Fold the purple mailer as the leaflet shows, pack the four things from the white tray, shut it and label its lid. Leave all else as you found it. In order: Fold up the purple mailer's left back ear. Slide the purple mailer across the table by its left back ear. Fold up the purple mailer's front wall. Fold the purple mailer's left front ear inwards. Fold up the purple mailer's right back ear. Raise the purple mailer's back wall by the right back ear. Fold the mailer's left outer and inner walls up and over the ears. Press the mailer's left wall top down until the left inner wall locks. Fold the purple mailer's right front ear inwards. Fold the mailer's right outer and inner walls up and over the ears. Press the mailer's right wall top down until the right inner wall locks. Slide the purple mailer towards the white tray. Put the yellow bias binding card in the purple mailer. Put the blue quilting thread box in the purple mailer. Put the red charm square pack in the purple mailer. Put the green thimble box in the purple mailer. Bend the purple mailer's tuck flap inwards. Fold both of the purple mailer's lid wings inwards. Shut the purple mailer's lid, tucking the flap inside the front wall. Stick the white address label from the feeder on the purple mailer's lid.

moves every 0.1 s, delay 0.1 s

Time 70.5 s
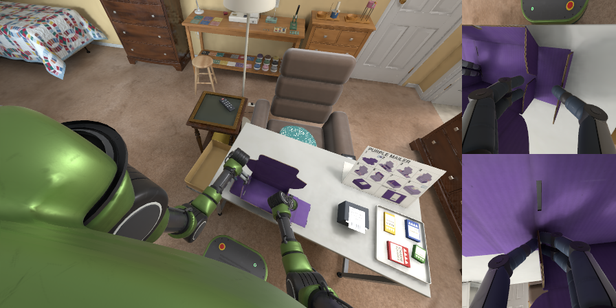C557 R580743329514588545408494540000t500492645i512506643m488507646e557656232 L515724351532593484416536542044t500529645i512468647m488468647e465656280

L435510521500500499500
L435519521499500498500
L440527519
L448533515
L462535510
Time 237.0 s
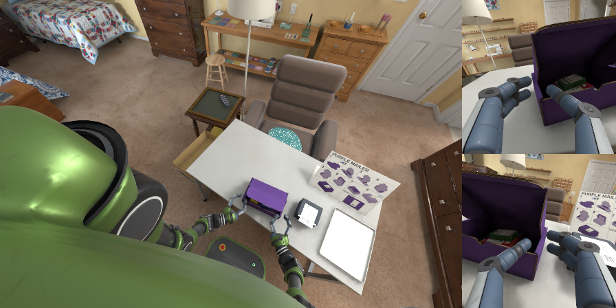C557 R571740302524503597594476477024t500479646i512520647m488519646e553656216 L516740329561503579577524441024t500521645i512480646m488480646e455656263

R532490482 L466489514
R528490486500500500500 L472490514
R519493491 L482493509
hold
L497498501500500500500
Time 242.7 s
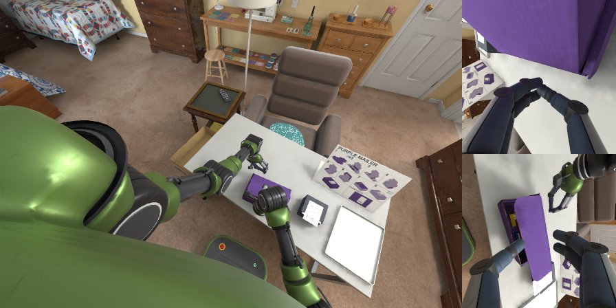C557 R539691319519578560543438566044t500469646i512530647m488530647e558656216 L552728368559574467432567530000t500505645i512497646m488497646e488638315

R509507521491499498500 L507519483
R500512502493499499500 L502510488
R494520488493499499500
R491527481493499499500
R491530481494500499500
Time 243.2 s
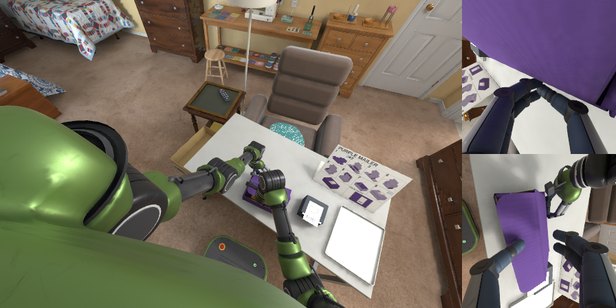C557 R542696325521585548539448576044t500469646i512530647m488530647e555656228 L555736361559574467432567529000t500505645i512497646m488497646e491636315

R493529485495500500500
R494526489t500499500
R496523492498500501500
R497521494t500498500
R500517498
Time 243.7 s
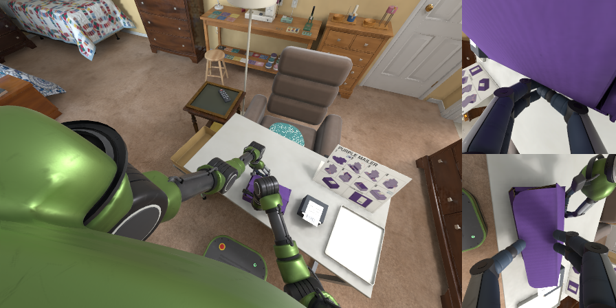C557 R539707320521588542539453579043t500470645i512530647m488530647e555656227 L555736361558574467432567529000t500505645i512497646m488497646e492636315

R502515502
R505513508502500499500t500500501
R507512512503500498500t500501500
R508511516505500498500m500505502
R509510519505500498500t500505499i500506502
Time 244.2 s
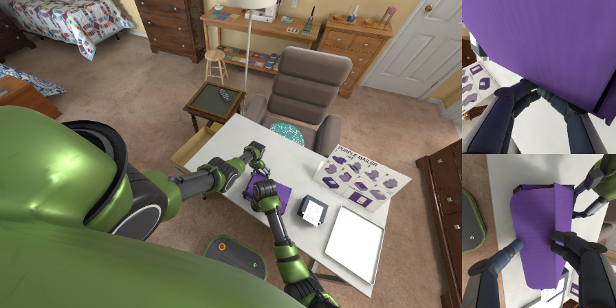C557 R540713321522588543539452579044t500464646i512525645m488525645e556656227 L556735363559574468432567529000t500505645i512498646m488497646e492636317

R511510523505500498500t500504499i500504503m500506503 L497501494499501501500i500499500
R512511525t500511498i500501502m500503503 Lt500499499i500499500
R511515522501500500500t500522496i500498501m500500502 Lt500499499
R508520516497501502500t500535493i500496501m500498502
R505522512494501504500t500541492i500497502m500499503
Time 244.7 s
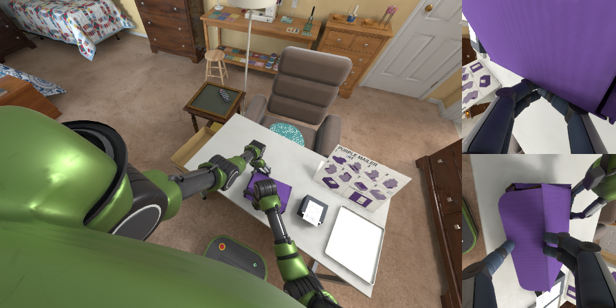C557 R542716325523585547537448577045t500450646i512513640m488511639e555656229 L557735365560574469432567530000t500506645i512500646m488497646e493634318

R504522509492501504500t500543491i500500503 Lt500499499
R504516509494501503500 Li500497500
hold
Lm500501500
hold
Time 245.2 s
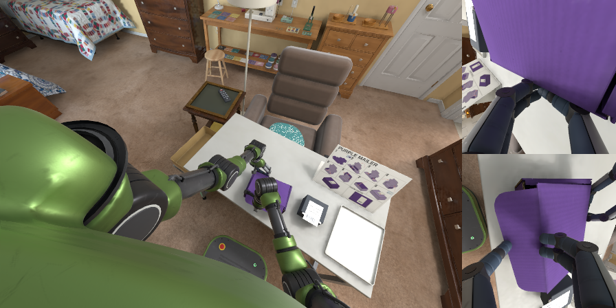C557 R542723324519590538539457582044t500447645i512509638m488507638e554656232 L557735365560574469432567530000t500507644i512500645m488498646e493634317

Lt500499500
hold
R502500507
R497500498 Li500496501
R493499489
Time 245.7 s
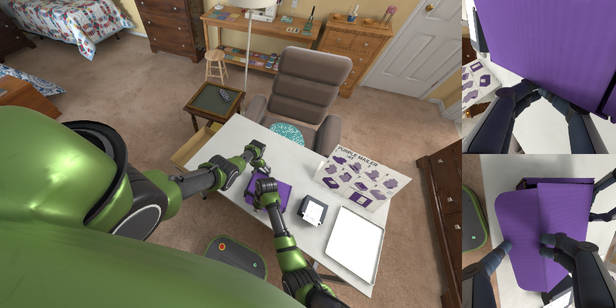C557 R541723323519591538539458582044t500447645i512510639m488507639e554656233 L557735364560574469432567530000t500507644i512500645m488498646e493634317

R489498482502501500500
R488494479 Lt500500499
R489490479t500534493i500491499
R491482483t500524495i500489498m500503501
R493473488t500513498i500488497m500507502
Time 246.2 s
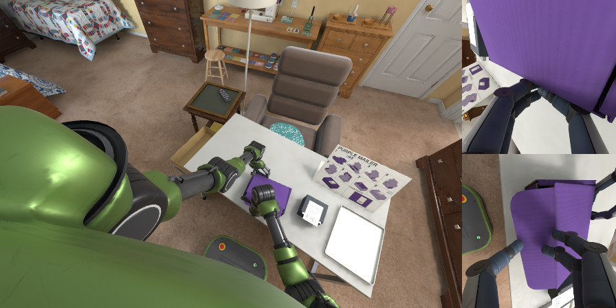C557 R537721316519590539540456581035t500468644i512531647m488510642e556656225 L555735362558574467432567529000t500507644i512497646m488498646e492636316

R496461492502500500500t500505499i500487497m500509502 Lt500499500i500499500
R498450496507500499500t500498501i500494499m500509503
R500451499510501498500t500491503i500510502m500515503
R501463500511501498500m500512502 Li500501500
R500479500
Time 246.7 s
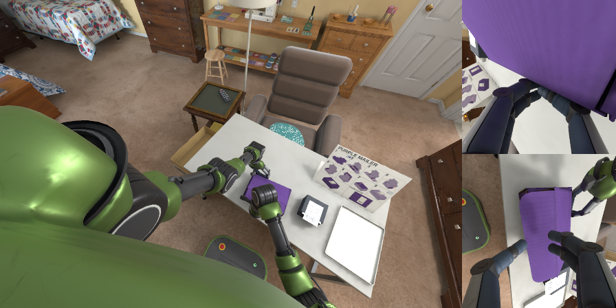C557 R536705314520587545540450577037t500471645i512525646m488524646e557656220 L555736361558574467432567529000t500507644i512496646m488498646e492636316

R500490500 Lt500499500
hold
hold
Li500501500
hold
R500498499501500500500
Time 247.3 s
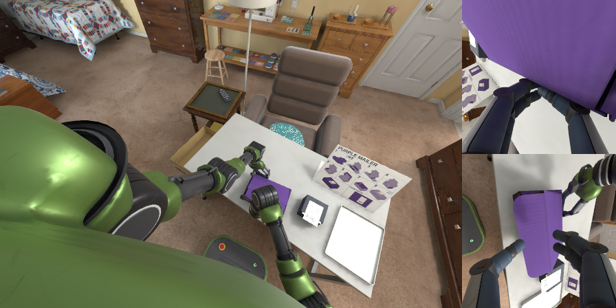C557 R536702314521584549540446575044t500469646i512530647m488530646e558656218 L555736362558574467432567529000t500506644i512497646m488498646e492636316

R500498499502500500500 Li500502500
Li500502499
hold
R500499500
hold
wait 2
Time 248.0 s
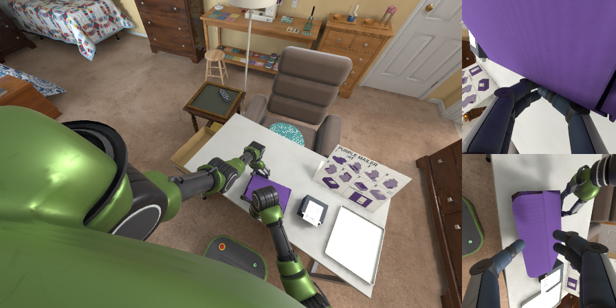C557 R536701314521584551540445574044t500469646i512530647m488530646e558656217 L555736362558574467432567529000t500507644i512498646m488498646e492636316

hold
hold
L499498499
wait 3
R505501510495500500500t500498500i500502500m500502500
R509504521491500501500t500490500i500510500m500510500
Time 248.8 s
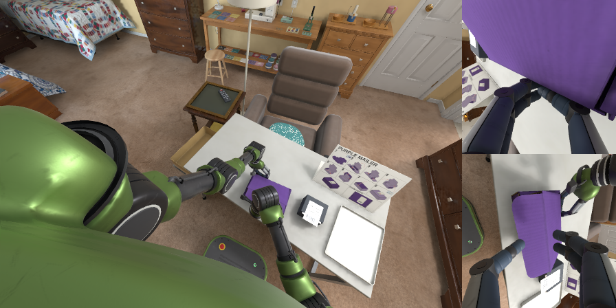C557 R536701314521583551540445574044t500469646i512530647m488530646e558656217 L555735362558574467432567529000t500507644i512498646m488498646e492636315

R511510525489500501500
R509515521490499502500
R506517513492499502500
R503516506494500502500
R502514502496500502500
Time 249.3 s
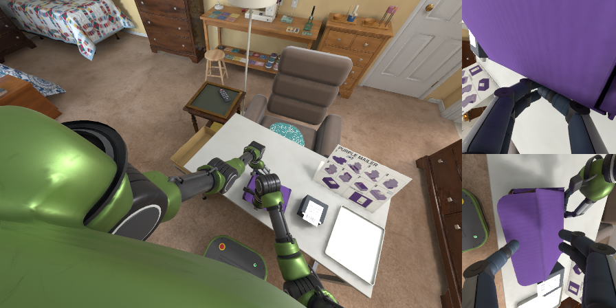C557 R540706321519590540540455580063t500459646i512539647m488539646e555656229 L555735361558574467432567529000t500507644i512498646m488498646e492636315

R501513501
R502512503499500500500
R502511505
R503511506
R504510507
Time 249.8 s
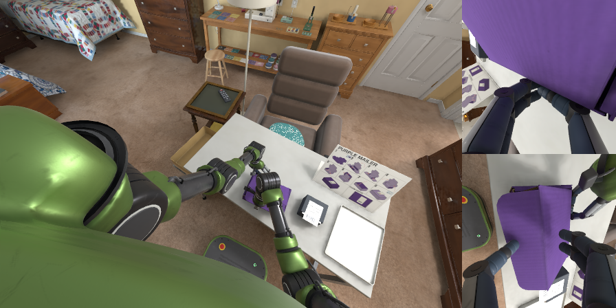C557 R541711323518591537541459582064t500459646i512540647m488540646e554656232 L555735362558574467432567529000t500507644i512498646m488498646e491636315

R503507505
hold
R501501501
Rt500501500
hold
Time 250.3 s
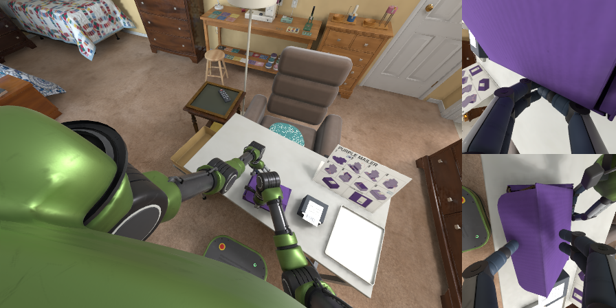C557 R542714325518591536541459582065t500458645i512540646m488540646e554655234 L555735362558574467432567529000t500507644i512498646m488498646e492636315

hold
R502503504502500499500t500502500
R504505508503500498500
R506506511504500498500
R506505512504500498500
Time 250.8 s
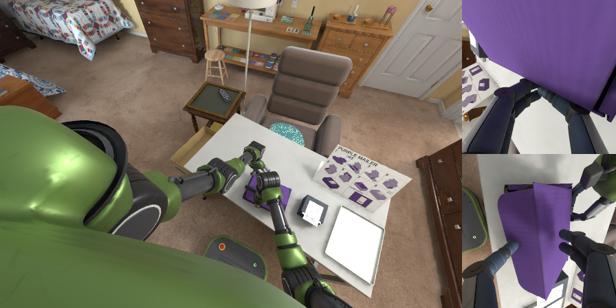C557 R542715327519591538540458581065t500458645i512540646m488540646e554655235 L555735362558574467432567529000t500507644i512498646m488498646e492636316

R506504511504500498500t500503500
R505503511t500504500
R504502507503500499500t500505500
hold
R501500502t500506500
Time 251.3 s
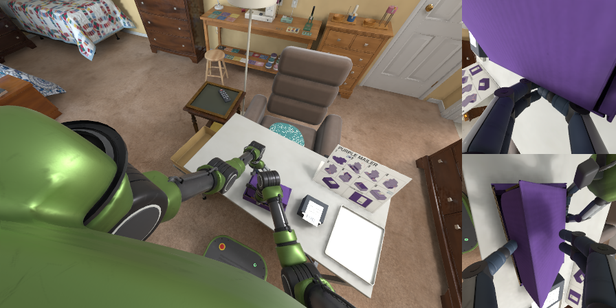C557 R544716331521589541539454580066t500456645i512540646m488540646e554655236 L555735362558574467432567529000t500507644i512498646m488498646e492636315

hold
Rt500507500
hold
Rt500507500
hold
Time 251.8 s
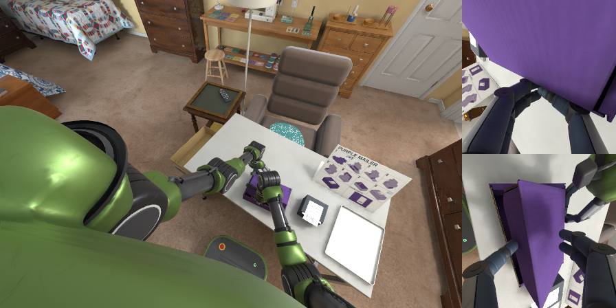C557 R545716331521588542539453579064t500458646i512540647m488540646e554655236 L555735362558574467432567529000t500507644i512498646m488498646e492636315

hold
hold
R499502498i500498500m500498500
R498505495t500501500i500495500m500495500
R497508493501500499500t500500499
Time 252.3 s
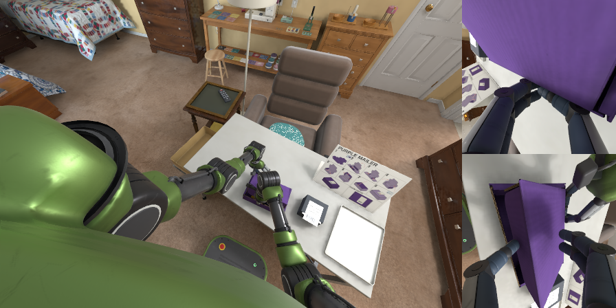C557 R544717331521588542539453579061t500461646i512539647m488539646e554655236 L555735362558574467432567529000t500507644i512498646m488498646e492636315

R496510491502500499500t500499500i500495500m500495500
R496511492i500495500m500495500
R497511494i500495500m500495500
R499512497498499501500t500504500i500498500m500498500
R499512498496500502500t500507499i500498499m500498499
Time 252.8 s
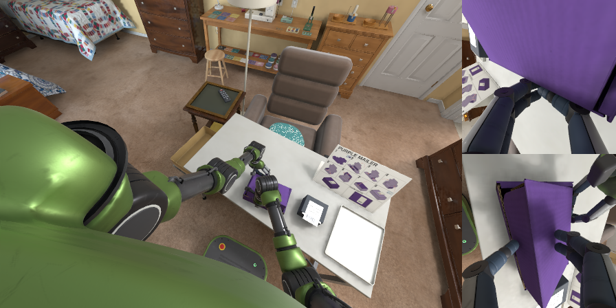C557 R543720328522588543539452578056t500459645i512532647m488532647e554656233 L555735362558574467432567529000t500507644i512498646m488498646e492636316

R500509499496500502500t500508499i500497499m500497499
R500508499t500506500i500495500m500495500
Ri500494500
Rt500505500i500495500m500495500
Lt500498500
hold
R500504499
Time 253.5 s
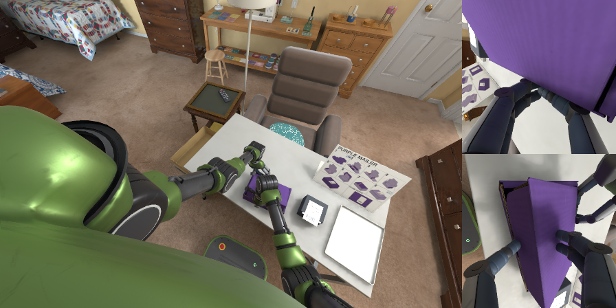C557 R543722328520589541540455580055t500462645i512534646m488534646e554655235 L555735362558574467432567529000t500506645i512498646m488498646e492636316

R500499499500500500500
R501495499
R501492500501500499500
R501491502502500499500
R502493503t500506500i500497500m500497500
R502497503
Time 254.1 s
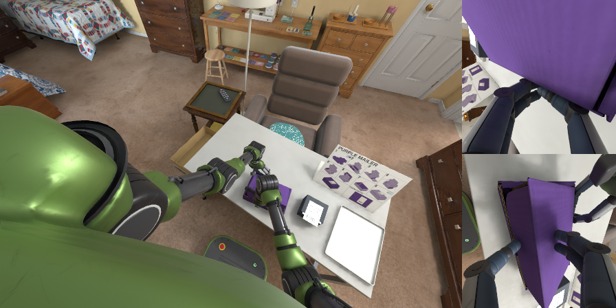C557 R543720328521589541539454579052t500462645i512531646m488531646e554655234 L555735362558574467432567529000t500506645i512497646m488498646e491636315

Rm500499500
R501499502
hold
hold
hold
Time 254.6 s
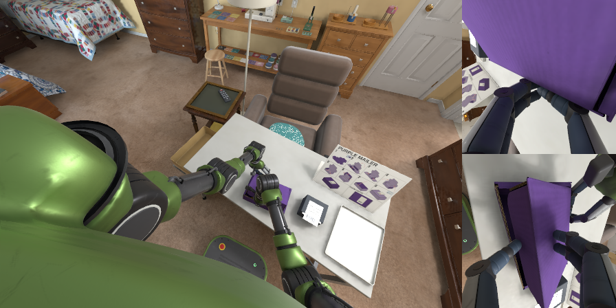C557 R544719329521588542539453579050t500463645i512530646m488530646e554655234 L555735362558574467432567529000t500506645i512497646m488498646e492636315

R500503501500500500500
R500506501499500500500
R501508501499500501500
R501509501499500501500
R500509500498500501500
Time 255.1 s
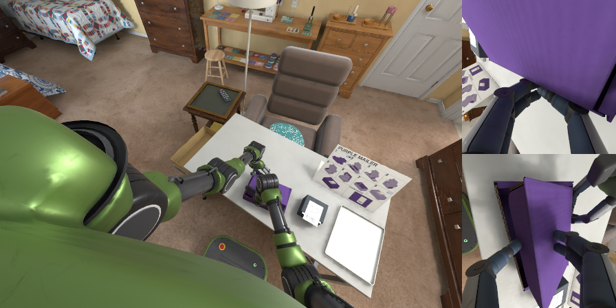C557 R544721329521589541539454579049t500464645i512530646m488530646e554655235 L555735362558574467432567529000t500506645i512497646m488498646e492636316

R500509500497500501500t500504499
R500507499
R500505500498500501500
hold
hold
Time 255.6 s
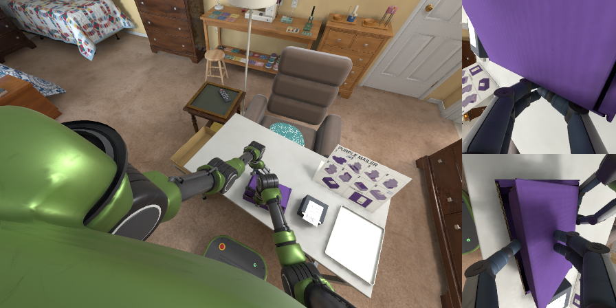C557 R544723329520590539540456581051t500463645i512530646m488530646e554655237 L555735362558574467432567529000t500506645i512497646m488498646e492636316

hold
R499499496498500501500
R497497492497500502500
R495498489496500502500
R494501487495500503500t500506500i500496500m500496500
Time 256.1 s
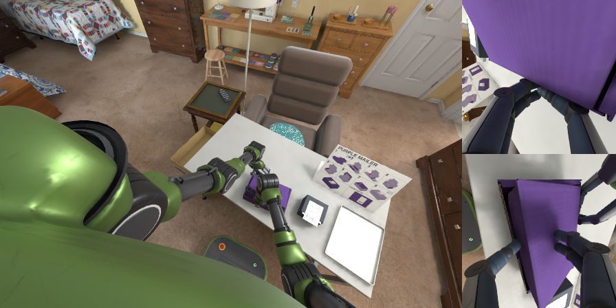C557 R543723328519591538540458581052t500463645i512532646m488532646e554655236 L555735362558574467432567529000t500506645i512497646m488498646e492636315

R494507488494500503500
R496514489494500503500i500494499m500494499 L500499499501500500500
R497518492494500503500i500493499m500493499 L500499499
R498518495494500503500t500503499
R499515497
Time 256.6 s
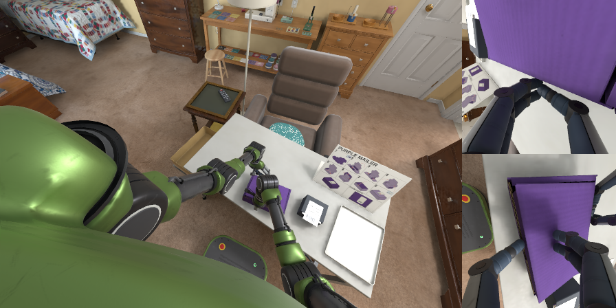C557 R541727324515594531542466584043t500469645i512529646m488529646e554655237 L555736361558574467432567530000t500506645i512497646m488498646e491637315

R500514498t500502500i500495500m500495500
hold
Rt500503500
Rt500504500i500495500m500496500
Rt500503500i500496500m500497500
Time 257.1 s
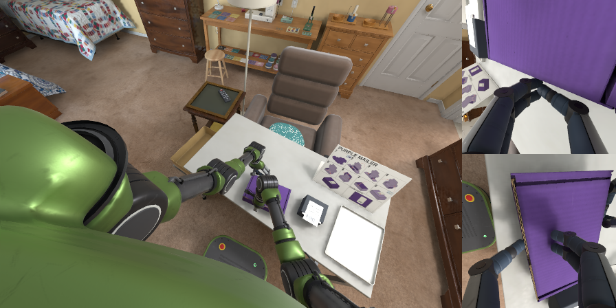C557 R541730324514595528542469585040t500470644i512527646m488526646e554655239 L555735361558574467432567530000t500506645i512497646m488498646e491637315

Rt500501501i500497500m500498500
R500502500
R500496499501499500500t500499500i500498499m500499500
R500485497502498499500
R498470494506498497500m500501500
R496456491510498495500i500505500m500505500
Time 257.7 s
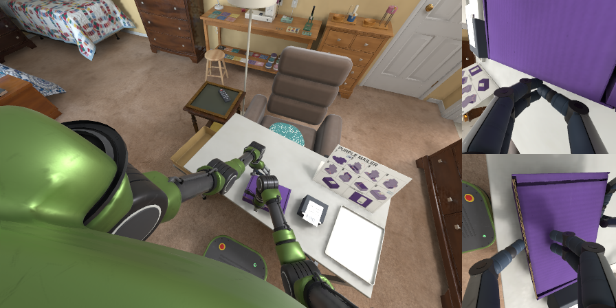C557 R541728323514595529541467585039t500469645i512525646m488525646e554655238 L555735361558574467432567530000t500506645i512497646m488498646e491637315

R496457490511499494500
R497470492508500496500
hold
hold
hold
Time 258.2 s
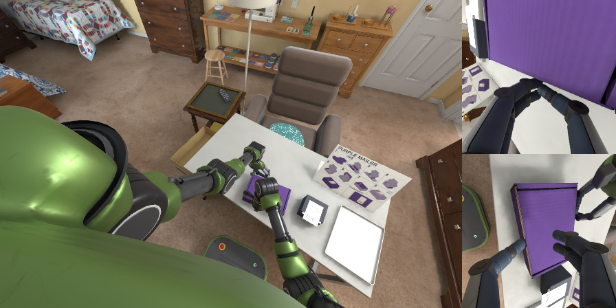C557 R540716321519590539538456582044t500469645i512530646m488530646e555656229 L555735362558574467432567530000t500506645i512497646m488498646e491637315

hold
L502488505
L505475510
L505456510
L503442506
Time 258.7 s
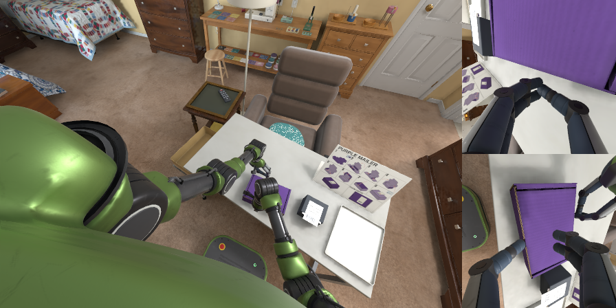C557 R540715321519590540538456581044t500469645i512530646m488530646e555656229 L556731364558574467432567530000t500506645i512497646m488498646e491637315

L500435501
L499436498
L499453497
L500473498
L500489498
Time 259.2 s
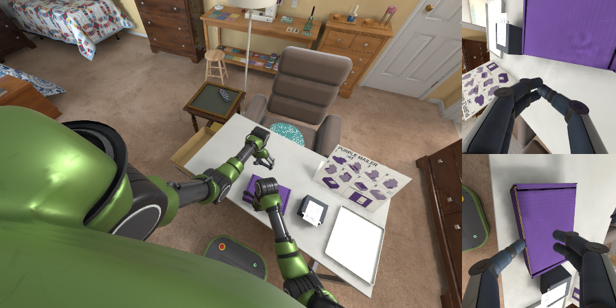C557 R540715321519590540538456581044t500469645i512530646m488530646e555656229 L557709365558575468431566530000t500506645i512497646m488498646e486643308

hold
hold
hold
B500500496
B500500482
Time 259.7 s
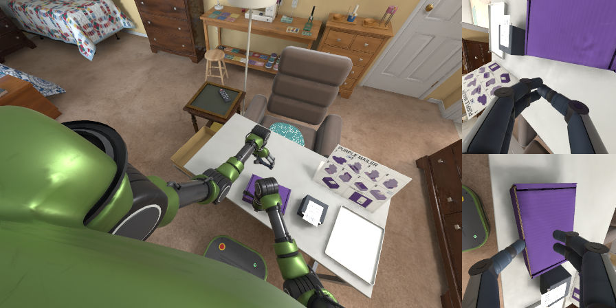C557 R540715321519590540538456581044t500469645i512530646m488530646e555656229 L557707364558574467432567530000t500506645i512497646m488498646e486643308

L500499499 B500500464
B500500452
B500500450
B500500457
B500500472
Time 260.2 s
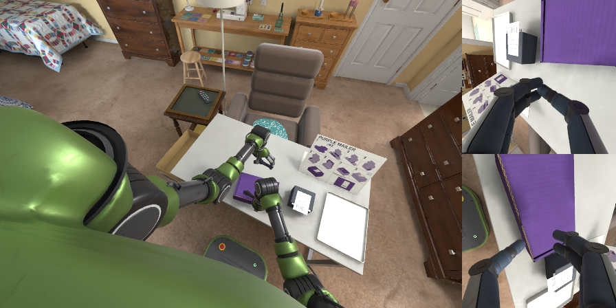C557 R540715321519590539538456581044t500469645i512530646m488530646e555656230 L556707364558574467432567530000t500506645i512497646m488498646e484643308

hold
hold
hold
hold
hold
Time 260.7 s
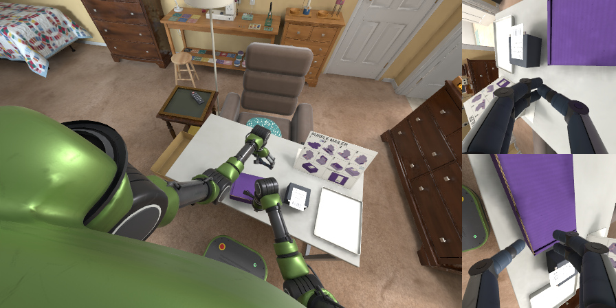C557 R540715321519590540538456581044t500469645i512530646m488530646e555656229 L557707364558574467432567530000t500506645i512497646m488498646e486643308

hold
R500501499 L500501499
R500507499e500508501 L499507499e501507501
R499515499e500516501 L499515499e501515501
R500521499e500523501 L499521499e501522501
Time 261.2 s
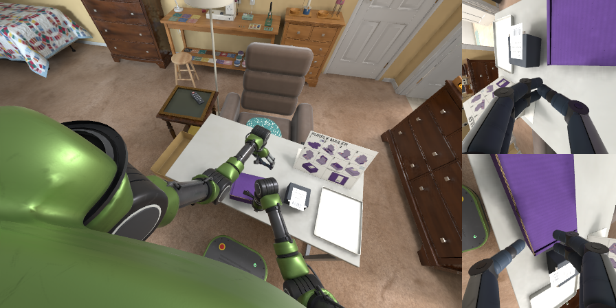C557 R540716321519590540538456581044t500469645i512530646m488530646e555655229 L557708365558574467432567530000t500506645i512497646m488498646e486642308

R500520499e500522501 L500520499e501521501
R500513499e500515501 L500513499e501514501
hold
hold
hold
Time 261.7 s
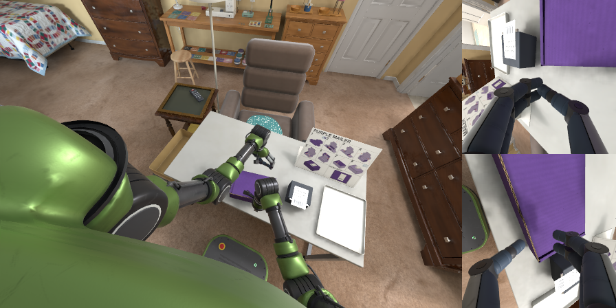C557 R540715321519590540538456581044t500469645i512530646m488530646e555656229 L556707364558574467432567530000t500506645i512497646m488498646e486643308

hold
R520492486514499500500t500507500i500493500m500493500 L502489506t500500499i500500499m500500499
R541483473527499500500t500501500i500499500m500499500 L499480512t500506500i500493500m500493500
R559474462536498498500t500509498i500493499m500493498 L480483515500498499500t500514501i500486501m500487501
R567470460537498494500t500504500i500496500m500495500 L456494512500496498500t500516501i500483501m500483501
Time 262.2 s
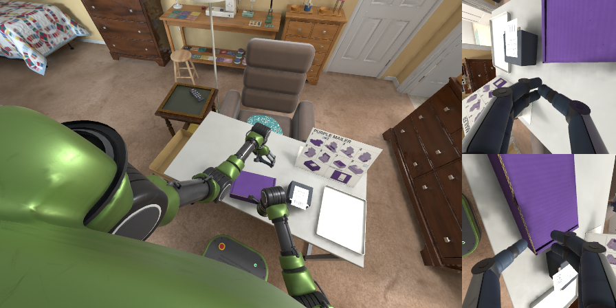C557 R548713316518583554538444574037t500472645i512527646m488527646e557656218 L557704366558574467432567530000t500509644i512494646m488495646e487642308

R571479462534499487500t500503501m500496501 L436504508500494498500
R572494464529500483500t500502501i500497501m500497501 L427508504500493497500m500492500
R568515465521501480500t500503501i500497501m500496501 L424509500500493497500
R560530465514502481500t500502499i500499500m500498499 L424508495501493497500
R542528473508502485500t500511496i500492497m500490497 L424506489501493497500
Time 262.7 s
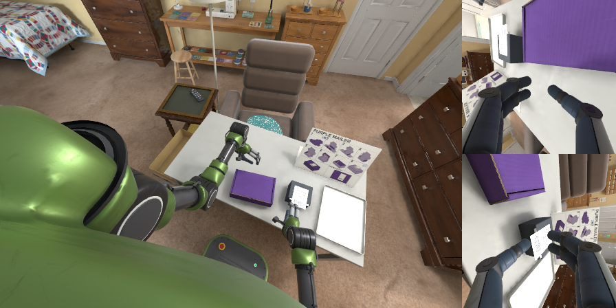C557 R576709304528551581525414545026t500478645i512521647m488521647e552649184 L531705370563572472432569524026t500523645i512479647m488479647e474648304

R523518483t500501500i500498500m500499500 L425503484501493497500
Rt500505499i500496499m500496499 L427501477501493497500t500499500
Rt500508497i500493498m500493498 L432499474502493497500
Rt500497502i500501501m500502501 L452499479
L473499487501497499500
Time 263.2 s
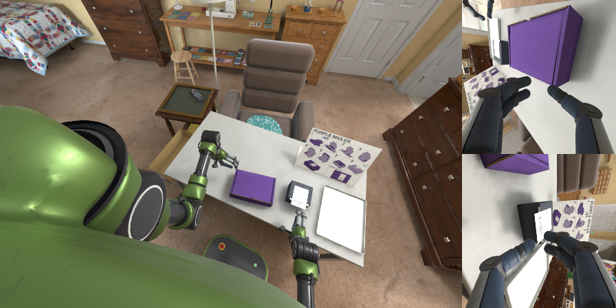C557 R584715299534543584516410540010t500487642i512514644m488513645e545647181 L502706363569570480433572519026t500522645i512479647m488479647e461654288

Rt500493503 L490499495
hold
hold
hold
hold
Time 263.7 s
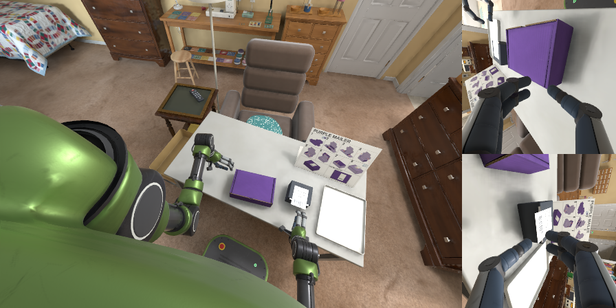C557 R584715299534544583516410540021t500480646i512519647m488518647e545647181 L498706361570569482433572518026t500522645i512479647m488479647e459655283

R507512516505500498500 L500499499
R514524532510500496500
R517526540511500495500
R516520536509500496500
R511512527
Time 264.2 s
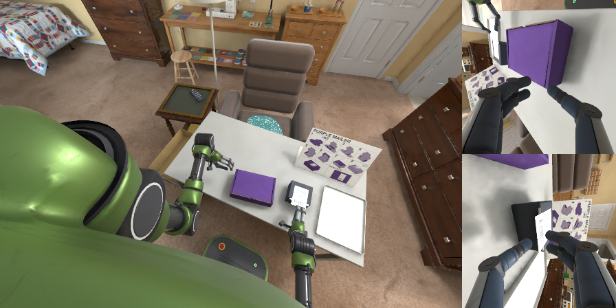C557 R588721308536534587513406532021t500480646i512519647m488518647e547650188 L498706361570570482433572518026t500522645i512479647m488479647e459655283

R508506518503500499500
hold
R502500504
hold
hold
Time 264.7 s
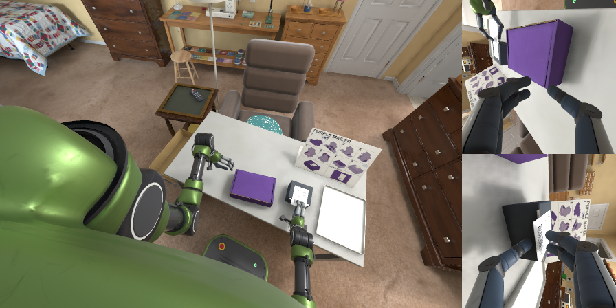C557 R591723314536531588511405528021t500480646i512519647m488518647e549653195 L498706361570569482433572518026t500522645i512479647m488479647e459655283

hold
hold
Rt500505500i500495500m500495500
R499498499
R499494498t500505500i500495500m500495500
R499488497t500505500i500495500m500495500
